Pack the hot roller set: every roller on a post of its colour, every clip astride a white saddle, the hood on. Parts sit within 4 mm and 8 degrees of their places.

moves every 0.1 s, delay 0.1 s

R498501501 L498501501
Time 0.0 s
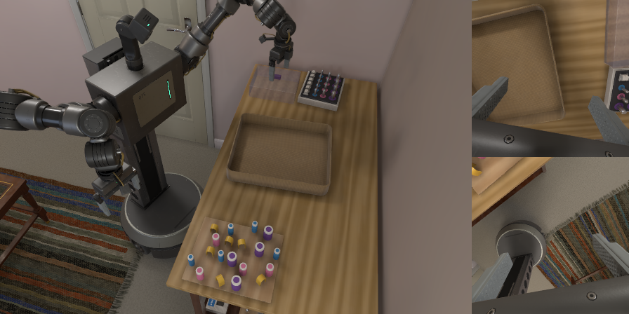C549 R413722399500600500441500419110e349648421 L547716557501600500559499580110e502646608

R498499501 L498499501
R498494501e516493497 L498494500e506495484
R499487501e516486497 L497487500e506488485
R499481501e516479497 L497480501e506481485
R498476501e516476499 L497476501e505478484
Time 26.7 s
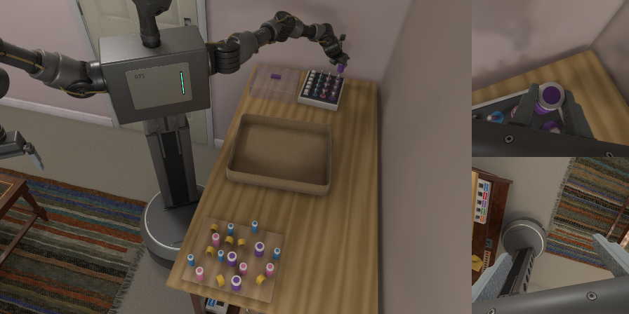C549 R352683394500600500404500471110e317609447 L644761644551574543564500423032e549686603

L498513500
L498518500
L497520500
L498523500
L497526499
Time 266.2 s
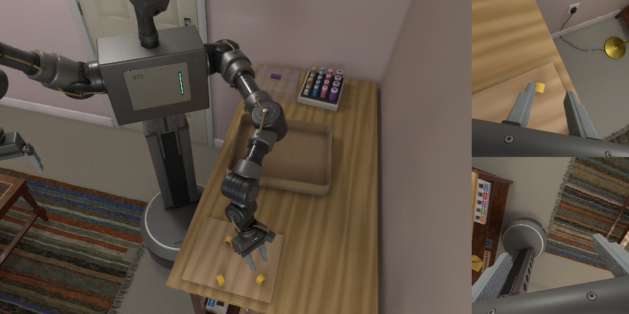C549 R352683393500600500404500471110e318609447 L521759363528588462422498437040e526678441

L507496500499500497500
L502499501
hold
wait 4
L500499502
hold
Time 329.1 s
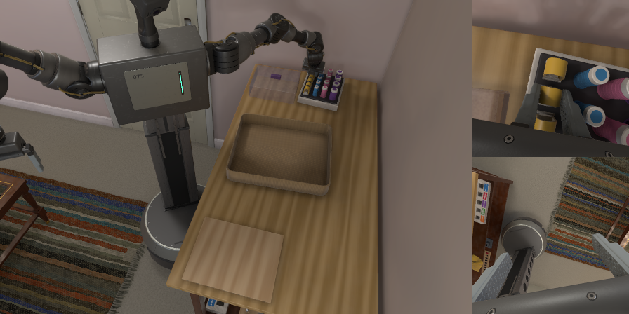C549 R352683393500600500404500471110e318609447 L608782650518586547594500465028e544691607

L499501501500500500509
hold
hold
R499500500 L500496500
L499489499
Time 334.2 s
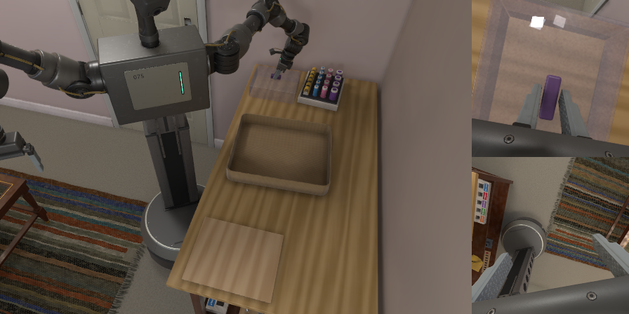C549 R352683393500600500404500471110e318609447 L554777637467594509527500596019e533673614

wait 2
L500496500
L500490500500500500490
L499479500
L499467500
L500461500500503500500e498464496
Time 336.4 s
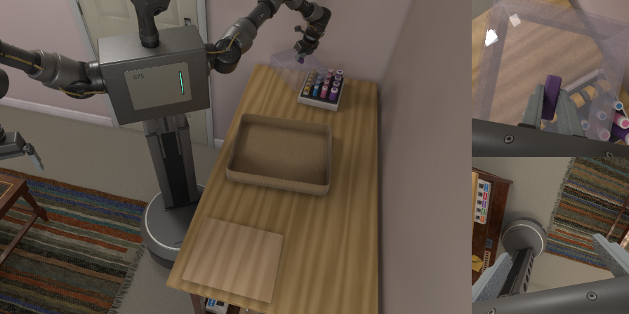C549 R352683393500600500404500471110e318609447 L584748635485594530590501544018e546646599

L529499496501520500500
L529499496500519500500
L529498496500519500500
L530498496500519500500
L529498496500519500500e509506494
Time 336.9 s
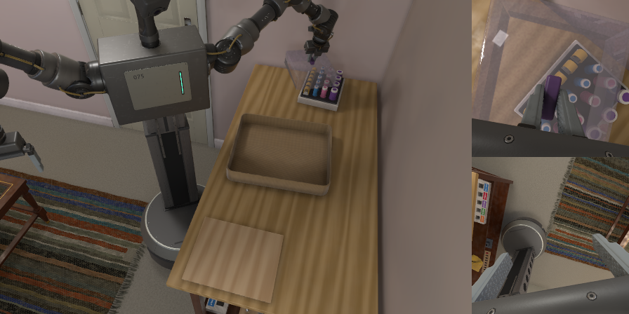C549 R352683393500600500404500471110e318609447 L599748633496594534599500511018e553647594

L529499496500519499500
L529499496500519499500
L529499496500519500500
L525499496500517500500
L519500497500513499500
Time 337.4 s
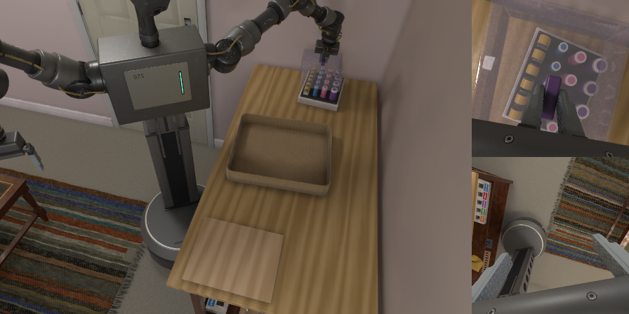C549 R352683393500600500404500471110e318609447 L615749631507594533597500477018e558650590

L511500498501508499500
hold
hold
hold
hold
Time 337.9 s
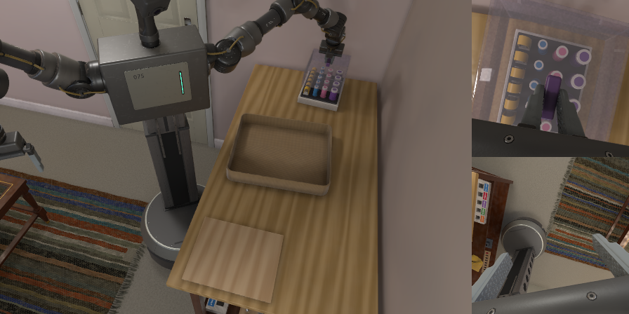C549 R352683393500600500404500471110e318609447 L620749631512594532594500465018e560651589

hold
hold
L499504500
L499511500
L500521500
L500526500
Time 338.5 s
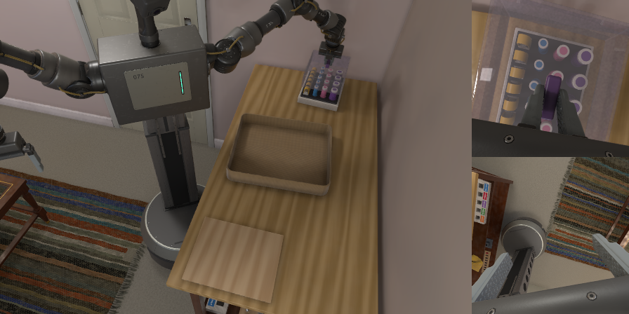C549 R352683393500600500404500471110e318609447 L620752631512594532594500465018e560653589

L499529499
L499527500
L499521500
L499514499
L499508499
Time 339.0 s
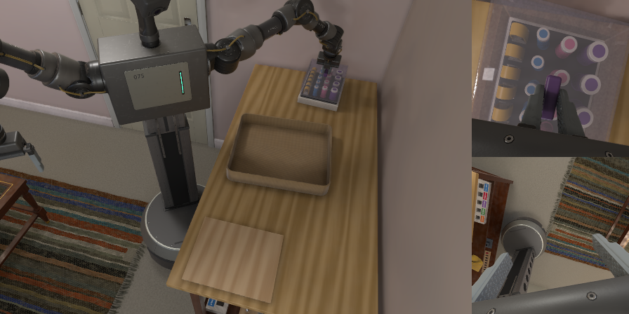C549 R352683393500600500404500471110e318609447 L621766631512594532594500465018e563663589

L499506499
hold
L499500500
L499500500
hold
hold
L499501500500500500522
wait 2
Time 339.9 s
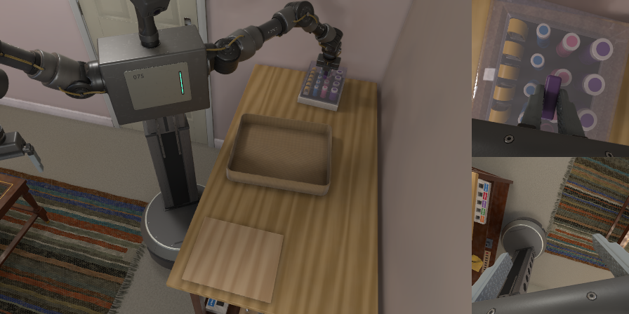C549 R352683393500600500404500471110e318609447 L620768630512594532594500465018e564666589

hold
hold
hold
L499496500
L499491500
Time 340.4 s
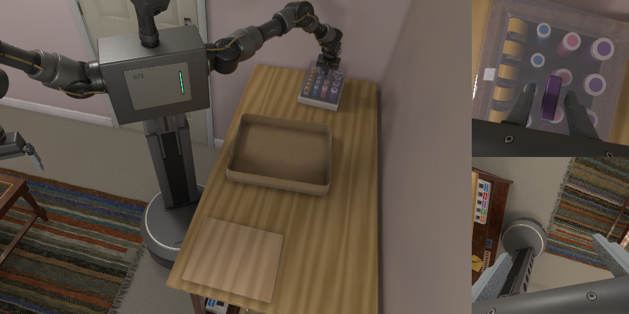C549 R352683393500600500404500471110e318609447 L620768630512594532594500465040e564666589

L499482500
L499472500
L495465497
L487463492
L482468487
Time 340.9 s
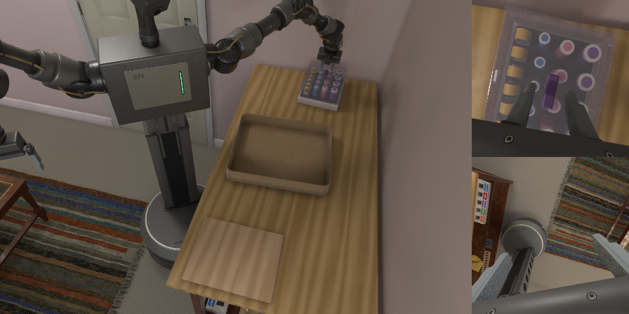C549 R352683393500600500404500471110e318609447 L619757630512594532594500465040e562657589

L480475485
L482484486
L487492490
L493497495
hold
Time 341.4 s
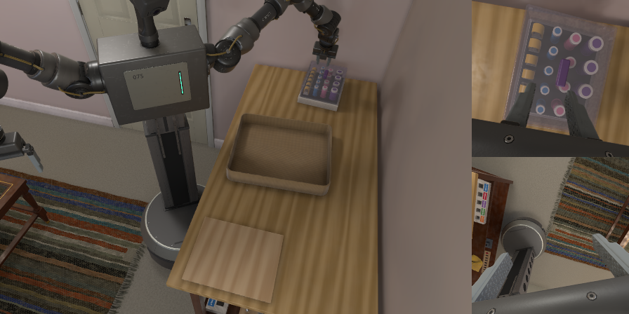C549 R352683393500600500404500471110e318609447 L611747623512594532594500465040e554643591

hold
hold
L499499500
hold
hold
hold
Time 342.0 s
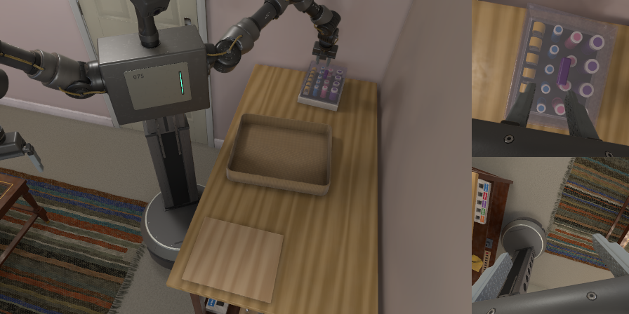C549 R352683393500600500404500471110e318609447 L611747623512594532594500465040e554643592

hold
hold
hold
hold
hold
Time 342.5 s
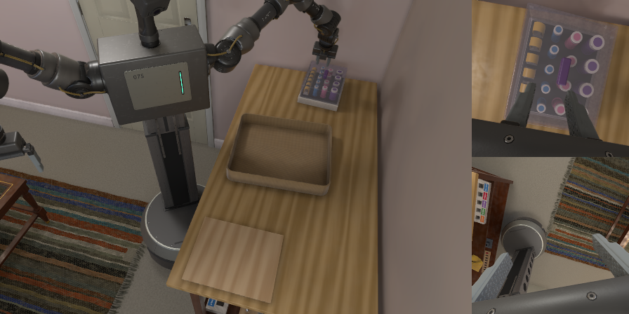C549 R352683393500600500404500471110e318609447 L611747623512594532594500465040e554643592

hold
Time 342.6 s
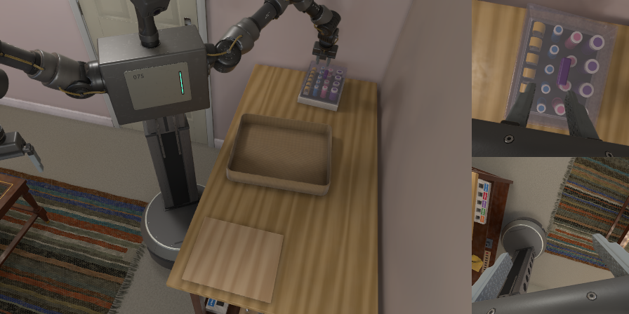C549 R352683393500600500404500471110e318609447 L611747623512594532594500465040e554643592

hold
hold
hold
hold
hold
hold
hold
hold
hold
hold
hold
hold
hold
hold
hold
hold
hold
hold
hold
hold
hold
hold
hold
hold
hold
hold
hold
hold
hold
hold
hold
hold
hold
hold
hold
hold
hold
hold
R499500500
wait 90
L499500500
done
